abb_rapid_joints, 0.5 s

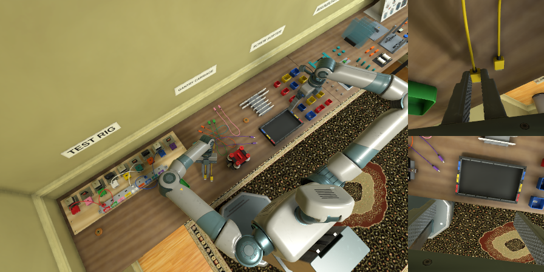R joints -5 124 15 113 125 -85 27, 439 -460 403, 0 0 -100, 0 -100 0, 128. L joints 84 19 -109 93 103 -97 37, 481 140 43, -43 35 -83, -61 -79 -1, 16. Torso joints 694. Base. Camera 245 324 1353, 32 -24 -92, -59 -81 0
T_ROB_R: MoveAbsJ [-5.0,124.0,15.4,112.8,124.6,-84.8,27.3], vmax, fine, tool0;
T_ROB_R: g_MoveTo 128.0;
T_ROB_L: MoveAbsJ [84.3,19.0,-108.8,93.1,102.8,-97.0,36.5], vmax, fine, tool0;
T_ROB_L: g_MoveTo 15.7;
Set_torso [693.6];
Set_base [0.0,0.0,0.0];

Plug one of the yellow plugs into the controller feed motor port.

T_ROB_R: MoveAbsJ [-5.0,123.9,15.3,113.0,124.5,-84.7,27.3], vmax, fine, tool0;
T_ROB_L: MoveAbsJ [99.9,26.7,-107.0,111.1,106.2,-98.9,72.1], vmax, fine, tool0;
T_ROB_L: g_MoveTo 0.0;
Set_torso [694.8];
Set_base [0.0,-0.1,0.0];
